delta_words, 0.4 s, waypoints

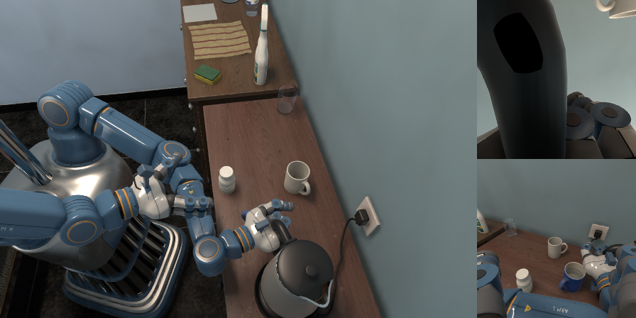R -107 579 338, 84 23 50, 51 0 -86, 115, tips 0 -72 116, 15 70 117, -15 70 117. L 130 713 322, 88 1 47, -46 -4 88, 0, tips 0 20 119, 16 10 59, -15 9 57. Camera 899, 0 82 57, 100 0 0

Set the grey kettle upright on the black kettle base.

R left 1 down 7 tipaway 0 L left 1 down 5 tipnear 2 open 12t500500501i501467470m497466471
